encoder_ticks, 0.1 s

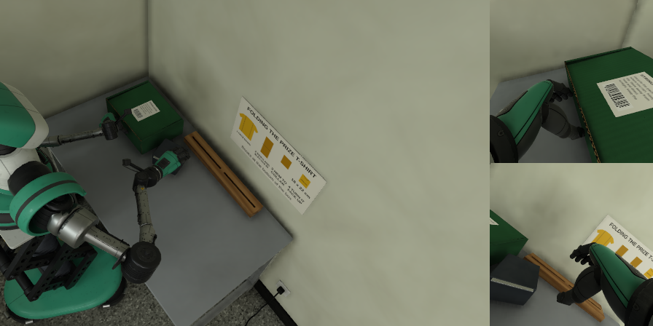R joints 65 73 -88 130 -12 -49 94, 508 -192 197, 58 9 -81, 80 11 59, 80, tips 15 -1 124, 22 94 125, 4 95 125, -13 95 121, -28 96 107. L joints 17 7 -33 100 -35 -103 122, 495 165 66, 50 0 -87, 0 -100 -1, 75, tips 14 -3 125, 21 -92 126, 4 -93 125, -13 -95 121, -28 -96 107. Torso joints 313. Base. Camera -82 -816 1534, 50 27 -82, 70 -69 19
2787,2880,1051,3522,1917,1491,3112,80,15,-1,124,22,94,125,4,95,125,-13,95,121,-28,96,107,2236,2124,1677,3187,1652,877,3431,75,14,-3,125,21,-92,126,4,-93,125,-13,-95,121,-28,-96,107,313,0,0,2048

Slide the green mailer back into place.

2787,2879,1051,3521,1917,1492,3112,80,15,-1,124,21,94,125,4,94,125,-12,94,121,-27,95,107,2238,2123,1678,3183,1652,878,3431,69,15,-8,125,20,-89,126,4,-92,125,-13,-95,121,-27,-96,107,313,0,0,2048
